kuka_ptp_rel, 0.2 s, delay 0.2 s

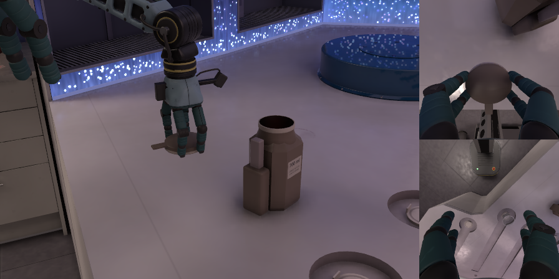R joints 122 5 -91 78 121 -98 -15, 409 53 396, 0 0 -100, 0 100 0, 112, tips 19 -66 131, 19 66 131, -19 66 131, -19 -66 131. L joints 22 101 -41 103 -83 70 -39, 367 508 138, 0 0 -100, 70 -71 0, 61, tips 20 37 130, 19 -40 131, -19 -39 131, -19 38 131. Torso joints 880. Camera 738 -213 517, -36 83 -42, 92 39 -3

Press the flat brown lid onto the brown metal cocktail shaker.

R: PTP_REL {A1 0.00, A2 0.07, A3 0.00, A4 0.09, A5 0.00, A6 0.02, A7 0.02}
L: PTP_REL {A1 14.10, A2 -12.12, A3 -0.32, A4 -10.74, A5 -11.46, A6 11.57, A7 -4.88}
L: GRIP(46.5)
